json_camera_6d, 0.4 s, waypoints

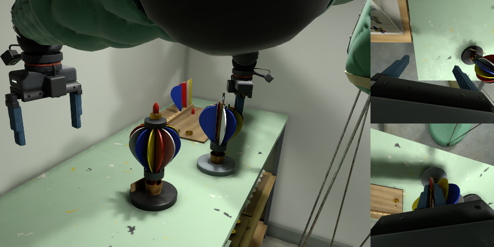R 176 -30 1089, -6 93 35, 6 35 -93, 12. L -268 12 647, -5 93 35, 61 -25 75, 110. Base. Camera 547, 6 -93 -35
{"right": {"position": [0.176, -0.030, 1.089], "rotation": [0.997, 0.034, 0.075, 0.058, 0.354, -0.933], "gripper": 0.012}, "left": {"position": [-0.268, 0.012, 0.647], "rotation": [-0.794, -0.255, 0.552, 0.606, -0.253, 0.755], "gripper": 0.110}, "base": [0.000, 0.000, 0.000]}

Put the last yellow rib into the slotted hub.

{"right": {"position": [0.178, -0.068, 1.075], "rotation": [0.997, 0.032, 0.070, 0.055, 0.353, -0.934], "gripper": 0.012}, "left": {"position": [-0.268, 0.012, 0.647], "rotation": [-0.794, -0.256, 0.551, 0.605, -0.252, 0.756], "gripper": 0.110}, "base": [0.000, 0.000, 0.000]}
